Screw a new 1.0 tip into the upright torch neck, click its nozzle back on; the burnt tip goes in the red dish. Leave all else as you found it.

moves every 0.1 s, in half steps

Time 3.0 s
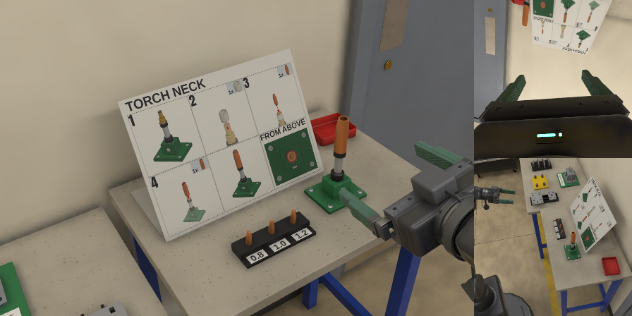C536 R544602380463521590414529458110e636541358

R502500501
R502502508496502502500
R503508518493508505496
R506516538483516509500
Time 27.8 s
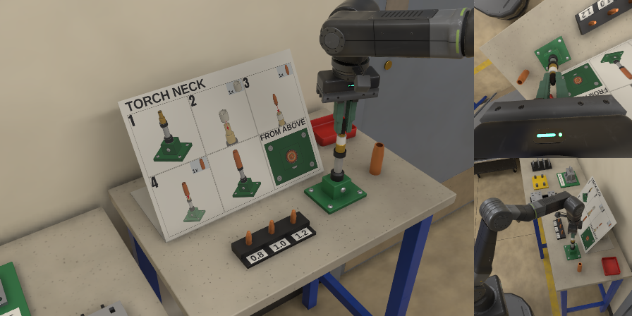C536 R551645468500600500403500474010e614556408

R501492498500396500500
R501492498500434500500
hold
hold
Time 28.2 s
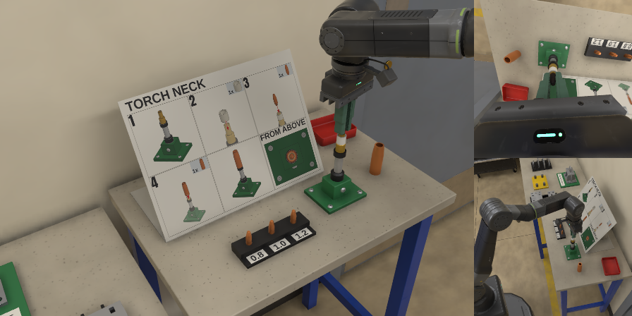C536 R551645468500600500428500431010e614556408

hold
R500492496500500500512
hold
hold
hold
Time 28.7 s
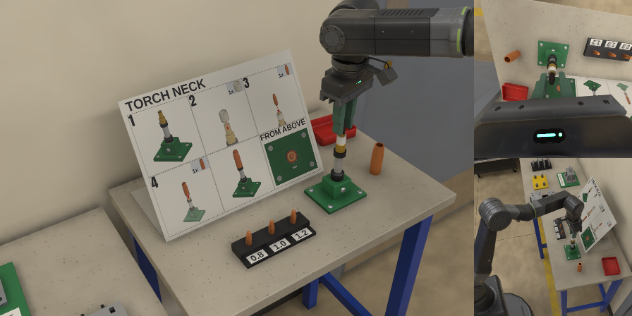C536 R550644468500600500428500430022e614556407

R502500501500526500500
R502500501500570500500
R503500499500600500500
R503498499500610500500
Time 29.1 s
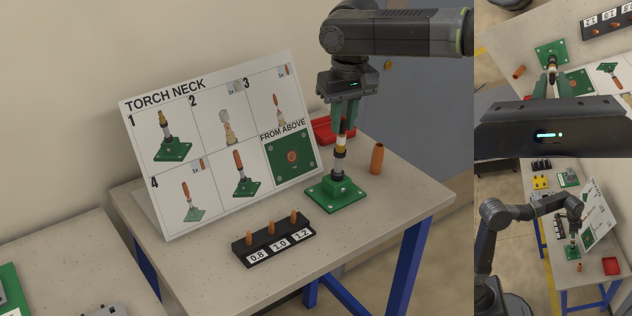C536 R550645468500600500403500478022e614556407

R503498499500610500500
R503500499500610500500
R503500499500612500500
R503498499500612500500
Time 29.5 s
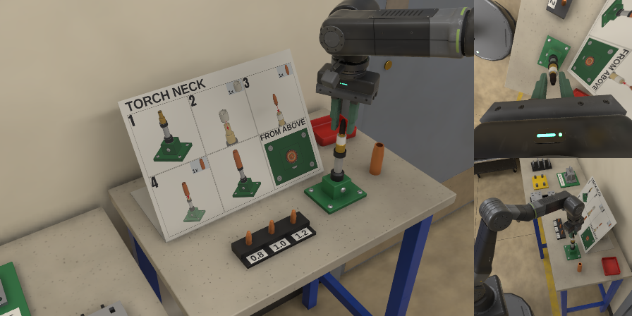C536 R551645468500600500418500557022e614556408

R503498499500610500500
R501498498500610500500
R501500498500612500500
R501500498500612500500
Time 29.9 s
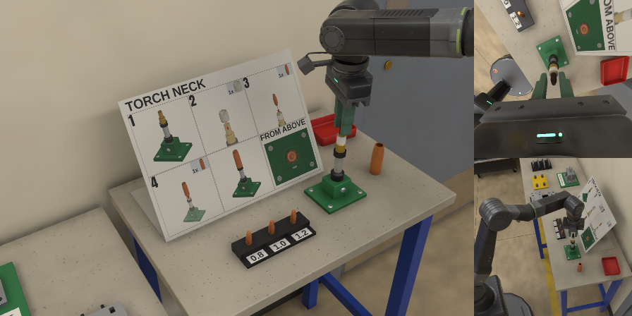C536 R550645468500600500487500599022e614556408

R503498499500610500500
R503498499500610500500
R503498499500612500500
R503500499500612500500
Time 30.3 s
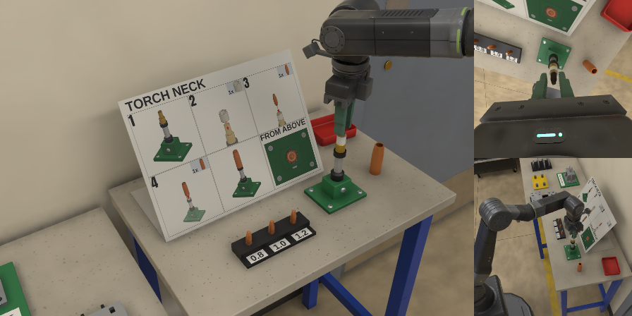C536 R551645468500600500564500577022e614556408

R501500498500610500500
R501500498500610500500
R502498501500610500500
R502498501500610500500
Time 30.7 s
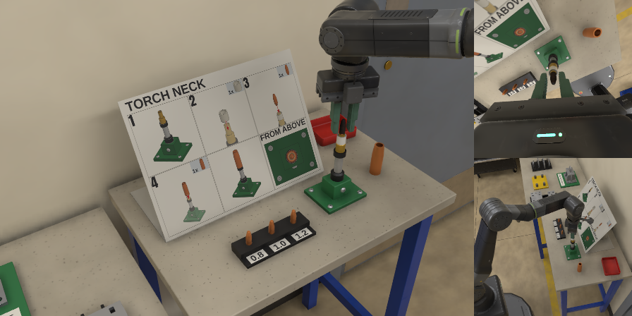C536 R550645468500600500600500505022e614556408

R503498499500612500500
R502498497500612500500
R501498498502610501500
R503500499502610501500
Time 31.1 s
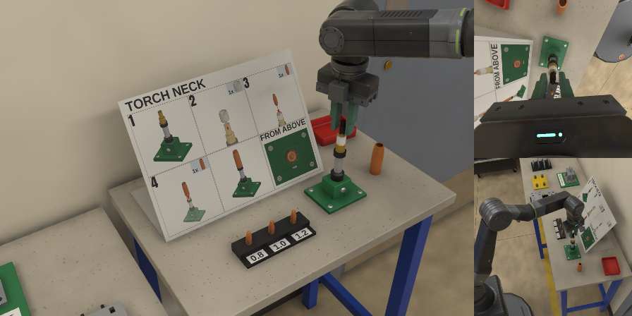C536 R550645468500600500571500430022e614556408

R503500499499612502500
R503498499499612502500
R502498501500610500500
R501498498500610500500
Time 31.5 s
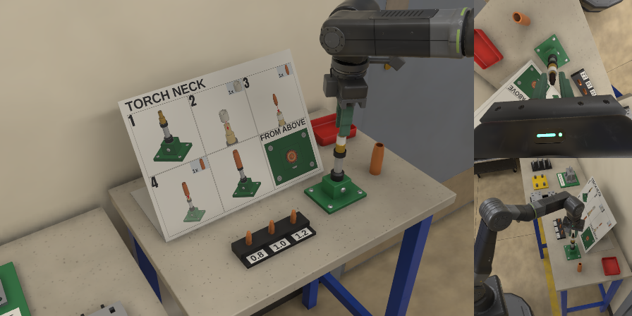C536 R551645468500600500496500400022e614556408

R501500498500586500500
R503498499500542500500
hold
hold
R501498498500500500478
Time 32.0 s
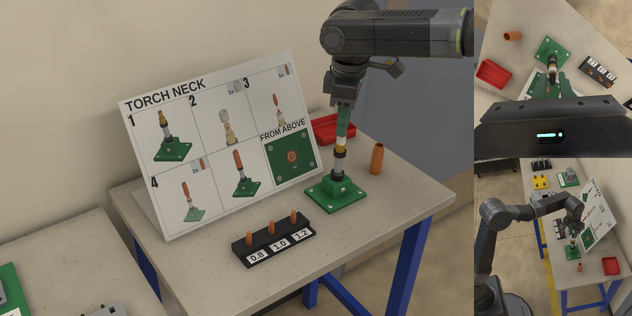C536 R551645468500600500467500405022e614556408

hold
hold
hold
hold
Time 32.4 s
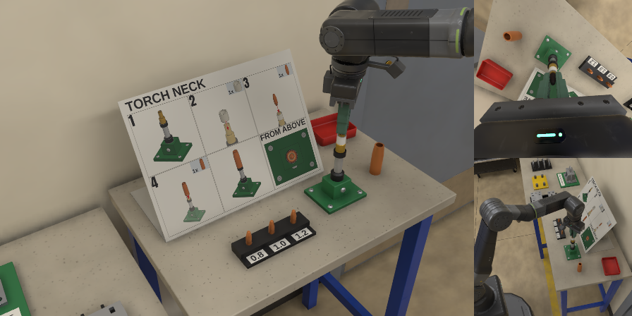C536 R551645468500600500467500406010e614556408

hold
R502500497500474500500
R502498497500432500500
R502498497500400500500
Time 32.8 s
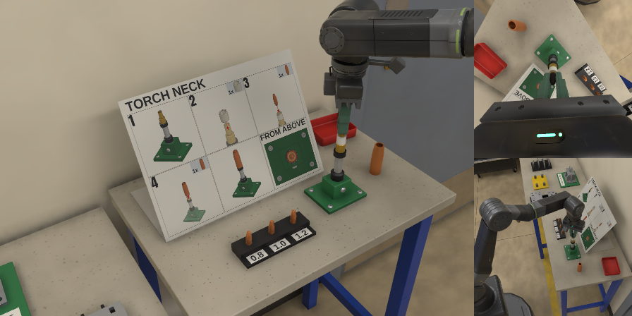C536 R551645468500600500499500400010e614556408

R502498497500390500500
R502498497500388500500
R502498497500388500500
R502498497500388500500
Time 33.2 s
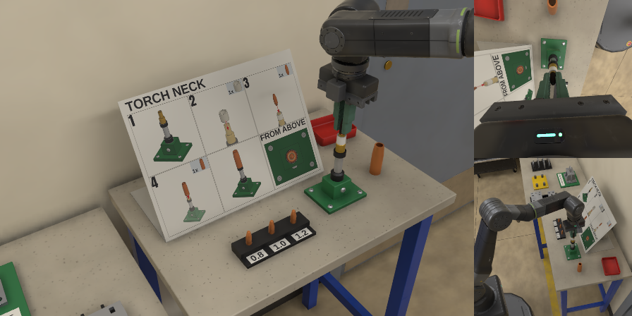C536 R551645468500600500573500432010e614556408

R502498497500388500500
R502498497500388500500
R502496497500386500500
R501496498500386500500
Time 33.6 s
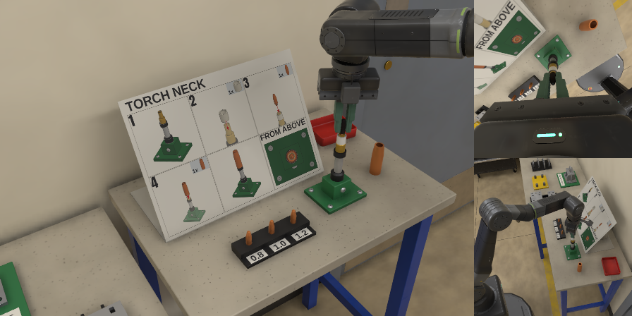C536 R551645468500600500600500508010e614556408

R501496498500388500500
R501496498500388500500
R501496498500390500500
R501496498500390500500
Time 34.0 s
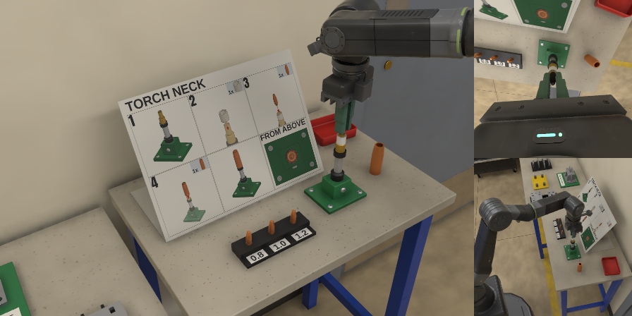C536 R551645468500600500561500579010e614556408

R501496498500388500500
R499496497500388500500
R500494496500390500500
R500494496500390500500
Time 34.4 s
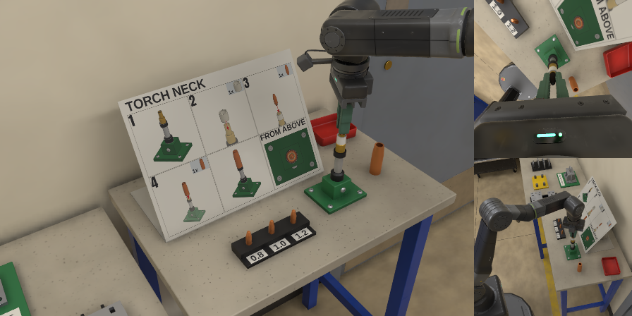C536 R551645468500600500483500599010e614556408

R500494496500388500500
R502494497500388500500
R502494497500390500500
R502494497500390500500
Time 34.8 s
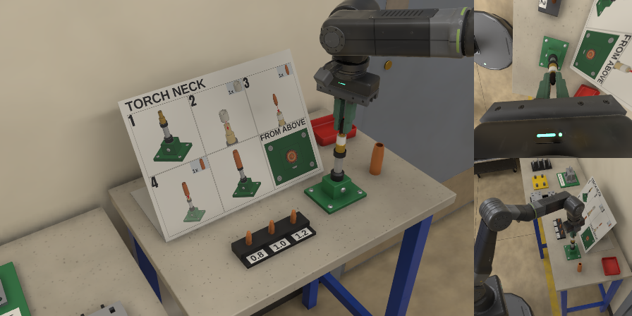C536 R551645469500600500416500554010e614556408

R500494496500390500500
R500494496500390500500
R500494496500388500500
R500494496500388500500
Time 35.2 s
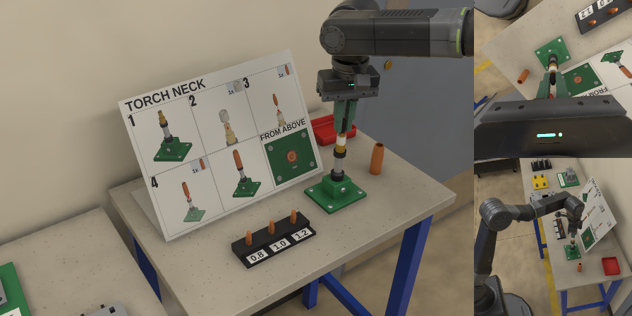C536 R551645469500600500403500474010e614556408

R502492497500390500500
R502492497500414500500
R502492497500458500500
hold
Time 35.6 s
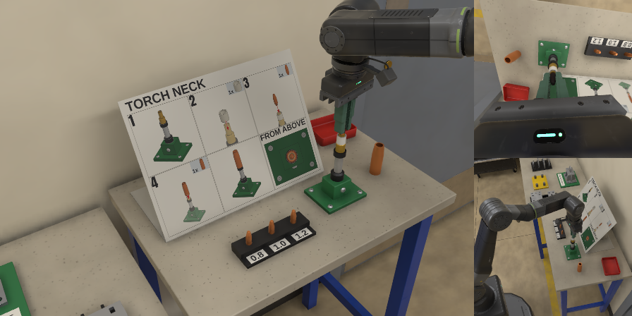C536 R551645469500600500427500432010e614556407

hold
R502492497500500500512
hold
hold
hold
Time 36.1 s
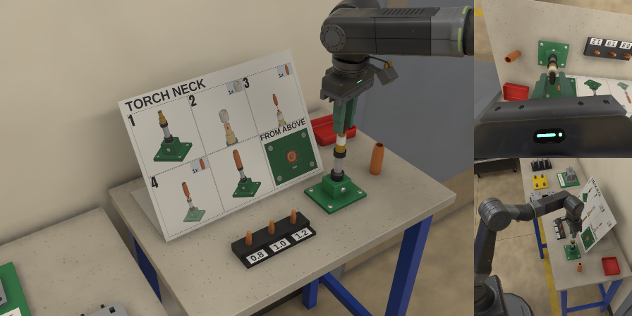C536 R551644468500600500427500431022e614556407

R501500498500508500500
R500502500500546500500
R503500499500588500500
R503498499500608500500
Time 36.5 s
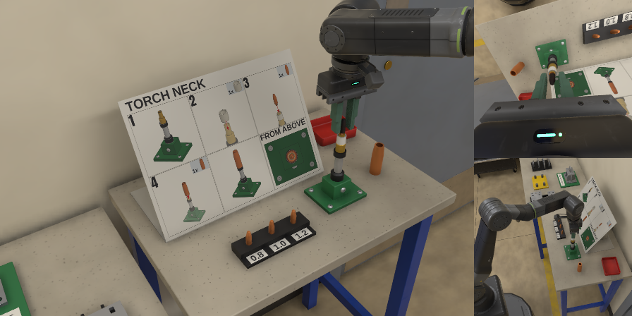C536 R551644468500600500405500469022e614556407

R503498499499610502500
R503500499499610502500
R503500499500612500500
R501498498500612500500
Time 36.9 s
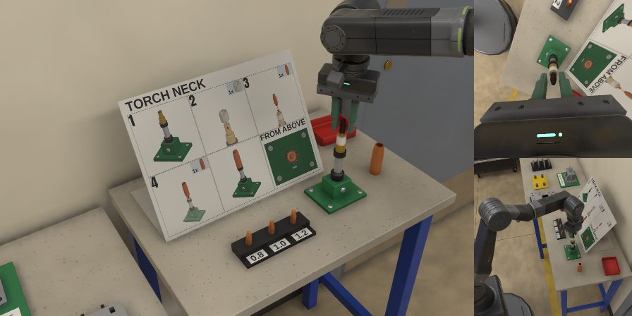C536 R551644468500600500413500549022e614556407

R501498498500610500500
R503498499498610499500
R503500499498610499500
R502500501500610500500
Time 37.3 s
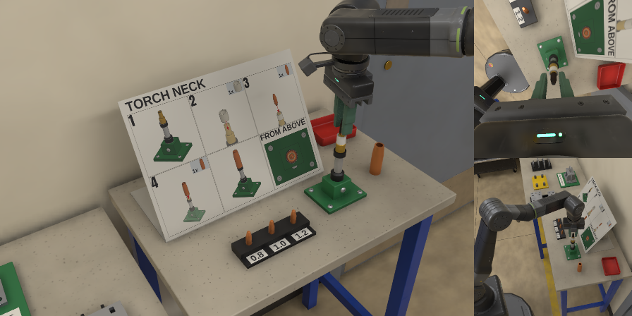C536 R551645468500600500477500597022e614556408

R501500498500612500500
R501498498500612500500
R503498499500610500500
R503498499500610500500
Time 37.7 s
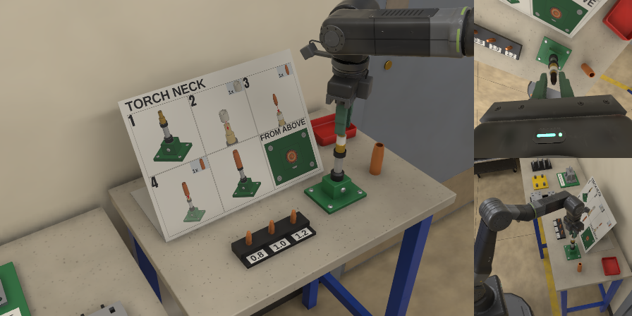C536 R551645468500600500556500583022e614556408

R503500499500610500500
R501500498500610500500
R501498498500612500500
R503498499500612500500
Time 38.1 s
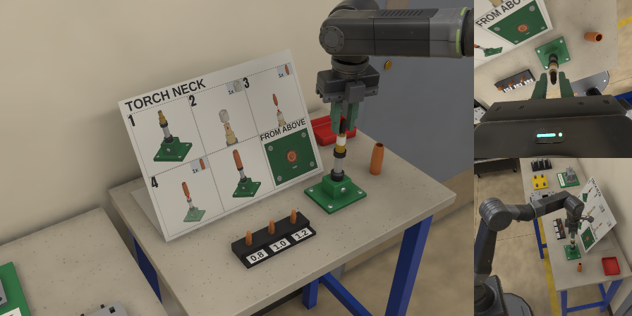C536 R550645468500600500599500514022e614556408

R503498499500610500500
R503500499500610500500
R501500498500610500500
R503500499500610500500
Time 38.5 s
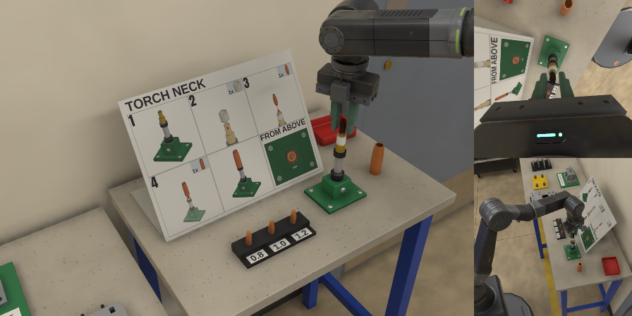C536 R550645468501600500578499437022e614556408

R503498499502612501500
R503498499502612501500
R501498498499610502500
R500498500499610502500
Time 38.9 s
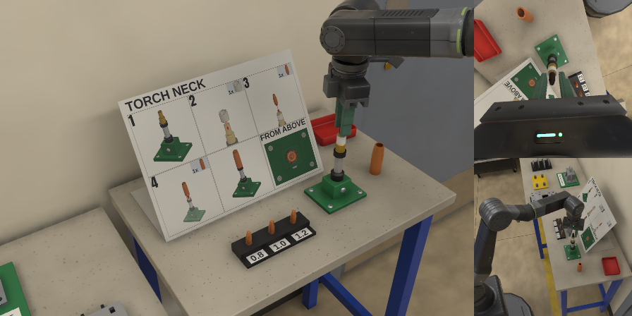C536 R550645468500600500506500400022e614556408

R502498501500604500500
R503498499500564500500
R503500499500522500500
R503500499500504500500
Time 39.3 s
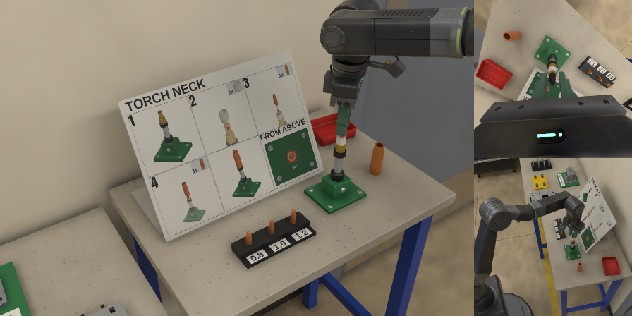C536 R551645468500600500467500405022e614556408

R501498498500500500478
hold
hold
hold
hold
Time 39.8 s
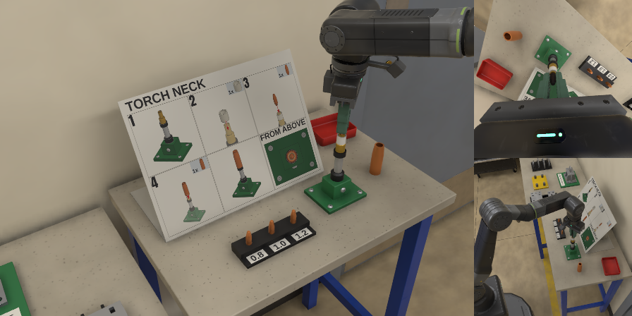C536 R551645468500600500467500405011e614556408

hold
R502498497500492500500
R502498497500454500500
R502498497500414500500
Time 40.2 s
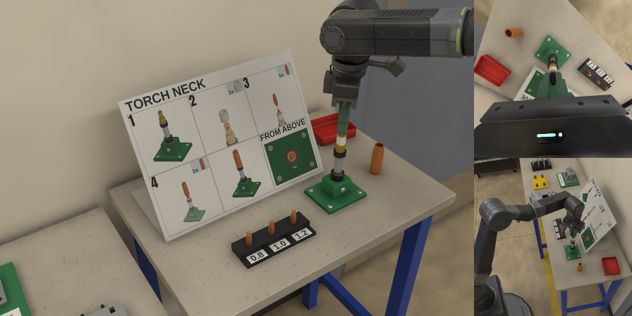C536 R551645468500600500481500402010e614556408

R502498497500392500500
R502498497500388500500
R502498497500388500500
R502498497500388500500
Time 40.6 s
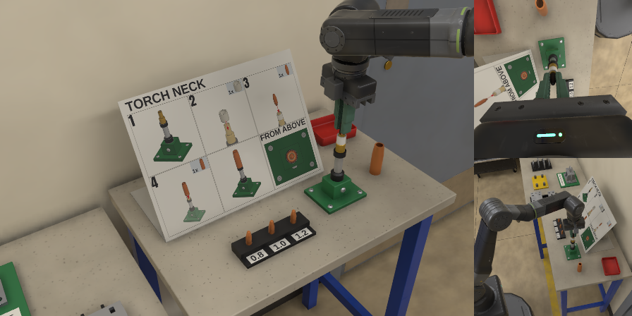C536 R551645468500600500558500418010e614556408

R502498497500388500500
R502496497500388500500
R502496497500388500500
R502496497500388500500
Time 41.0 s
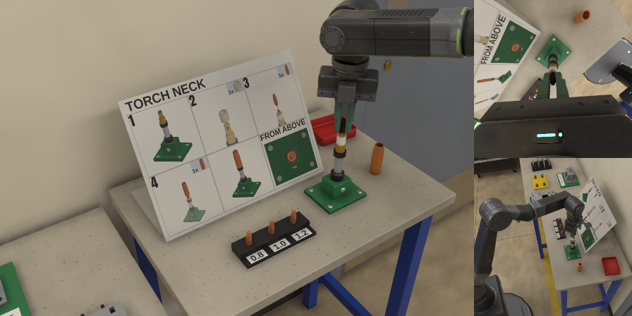C536 R551645468500600500599500487010e614556408

R502496497500388500500
R501496498500386500500
R501496498500386500500
R501496498500388500500
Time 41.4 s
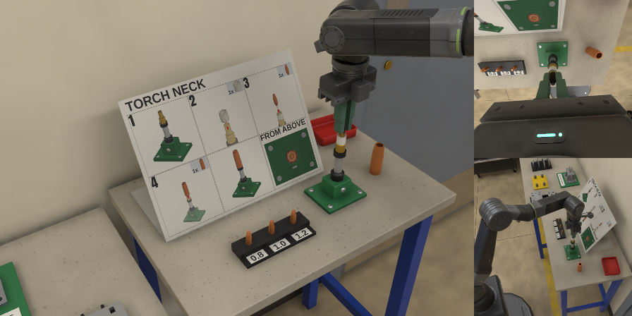C536 R551645468500600500576500565010e614556408

R502496497500390500500
R502496497500390500500
R502496497500390500500
R502494497500388500500
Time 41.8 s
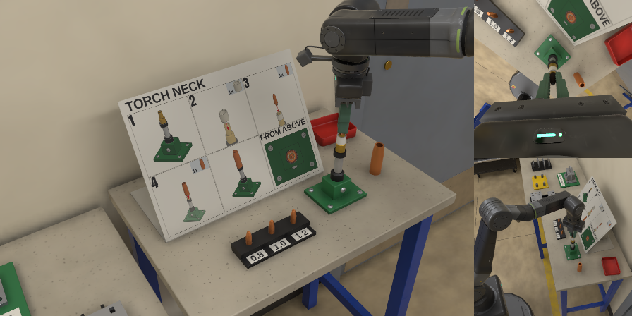C536 R551645468500600500504500600010e614556407

R502494497500388500500
R502494497500390500500
R502494497500390500500
R502494497500388500500
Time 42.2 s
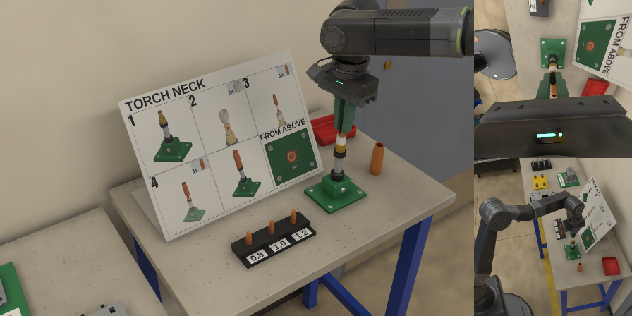C536 R551645468500600500429500570010e614556407

R502494497500388500500
R502494497500390500500
R502494497500390500500
R502494497500390500500
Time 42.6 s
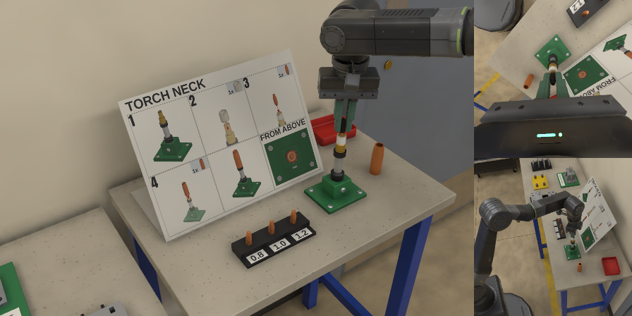C536 R551645469500600500400500495010e614556407

R502492497500390500500
R502492497500396500500
R502492497500434500500
R502492497500476500500
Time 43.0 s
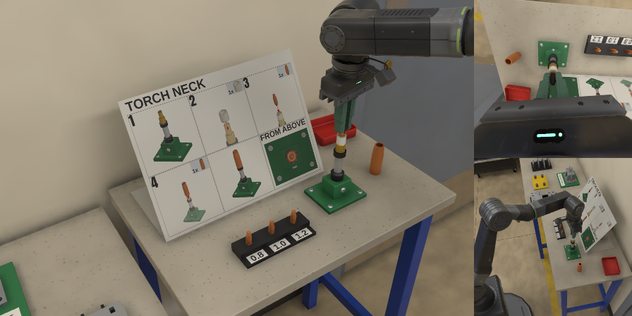C536 R551645468500600500426500433010e614556407

hold
hold
R502492497500502500512
hold
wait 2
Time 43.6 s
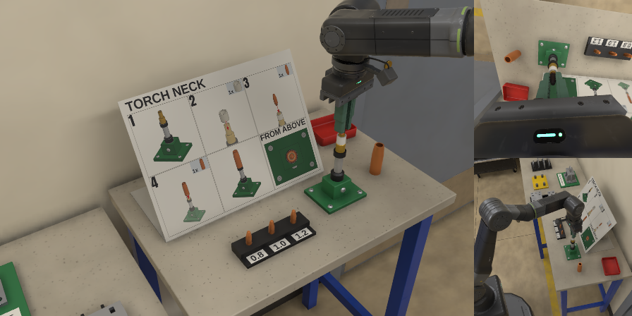C536 R551645468500600500427500431017e615556407

hold
hold
R502502501498508499500
R503500499500546500500
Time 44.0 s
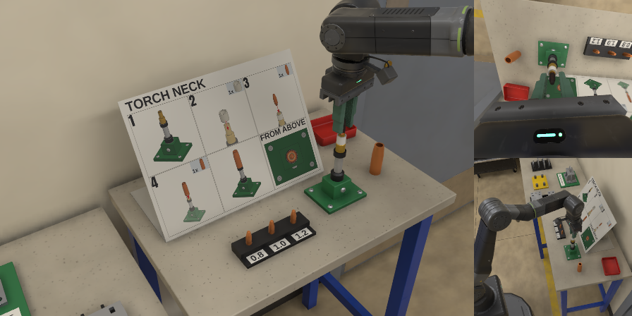C536 R551644468500600500426500433022e614556407

R501500498500588500500
R501498498500606500500
R503500499500610500500
R503498499500610500500
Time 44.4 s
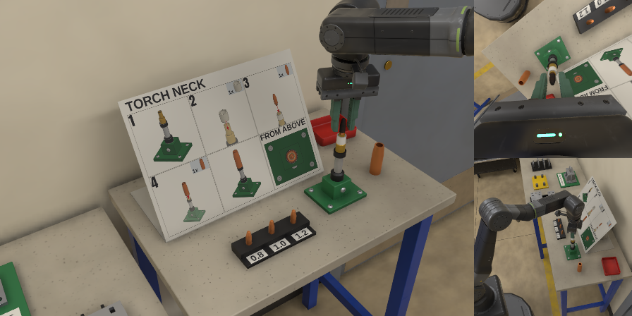C536 R550644468500600500400500499022e614556407

R503498499500612500500
R503498499500612500500
R503500499500610500500
R501500498500610500500
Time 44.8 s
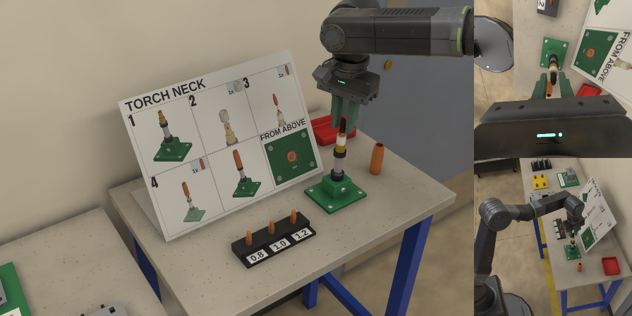C536 R551644468500600500432500573022e614556407

R501500498500612500500
R501498498500612500500
R503498499500610500500
R503498499500610500500
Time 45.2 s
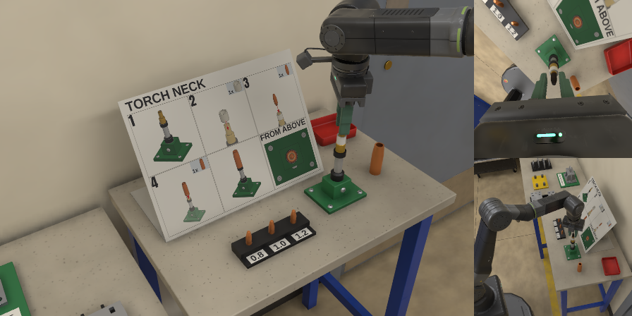C536 R550644468500600500508500600022e614556407

R503498499500610500500
R503498499500610500500
R500500500500612500500
R500500500500612500500
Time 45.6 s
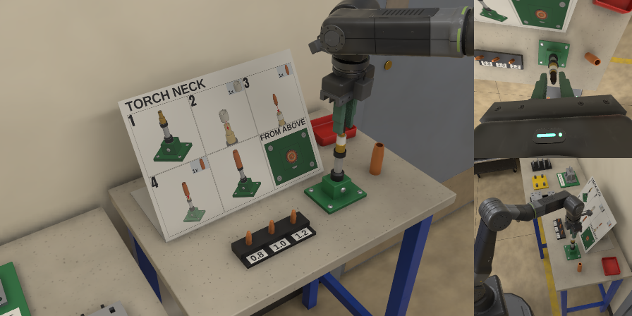C536 R550644468500600500579500561022e614556408

R503500499500610500500
R504498498500610500500
R503498499500610500500
R501498498500612500500
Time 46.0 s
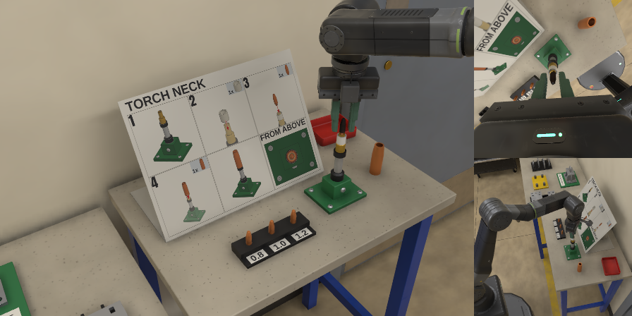C536 R551645468501600500599499484022e614556408

R503500499502612501500
R503498499502610501500
R503498499499610502500
R500498500499610502500
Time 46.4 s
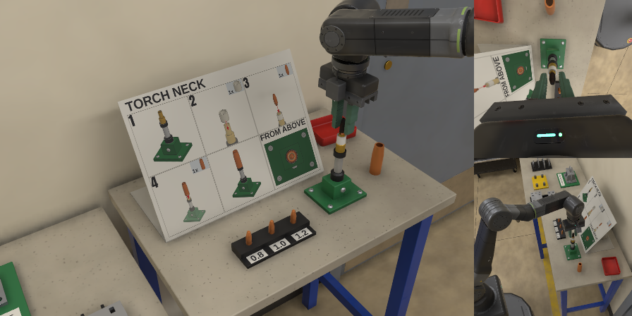C536 R551645468500600500554500416022e614556408

R500500500500612500500
R501500498500612500500
R503500499500602500500
R503498499500564500500
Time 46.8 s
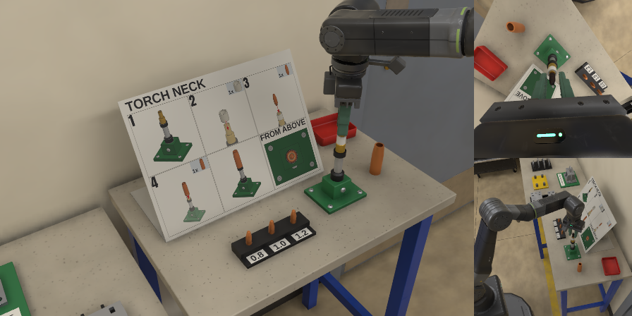C536 R550645468500600500477500403022e614556408

R503498499500524500500
hold
R503498499500500500478
hold
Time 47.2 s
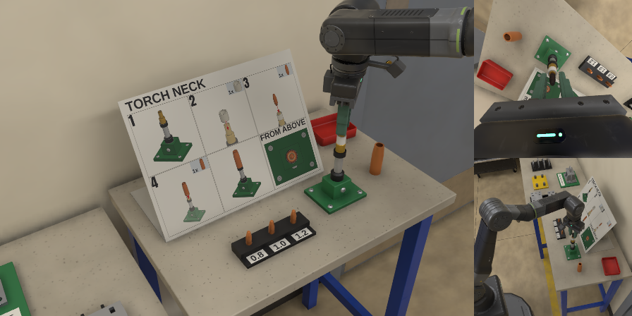C536 R551645468500600500466500406022e614556408

hold
hold
hold
hold
R502498497500492500500
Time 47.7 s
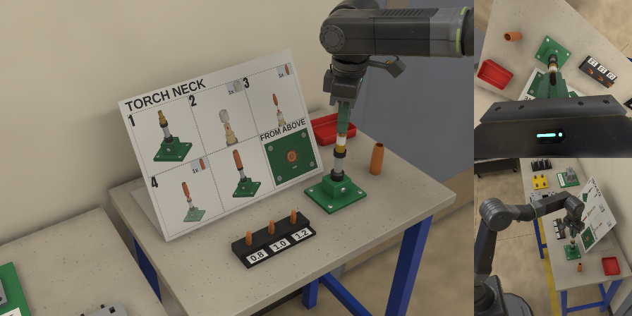C536 R551645468500600500467500406010e614556408

R502498497500456500500
R502498497500418500500
R502498497500400500500
R502496497500396500500
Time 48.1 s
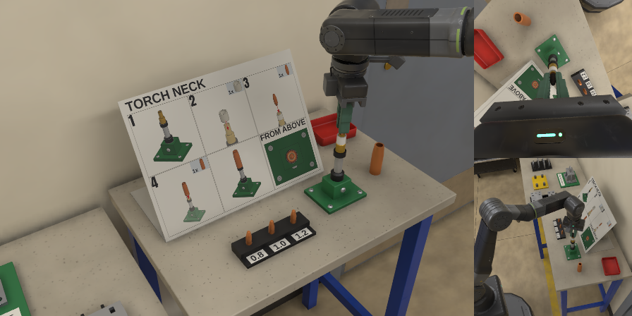C536 R551645468500600500516500401010e614556408

R502496497500394500500
R502496497500394500500
R502496497500396500500
R502496497500396500500
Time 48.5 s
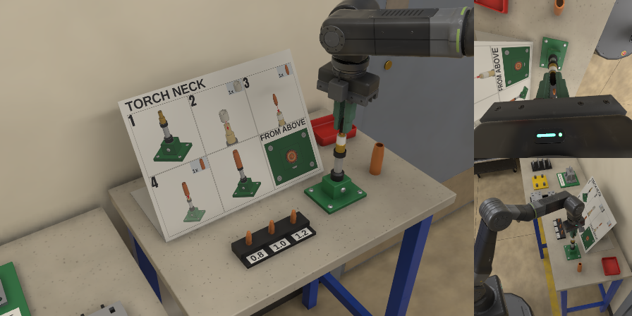C536 R551645468500600500580500441010e614556408

R502496497500394500500
R502494497500394500500
R502494497500396500500
R502494497500396500500
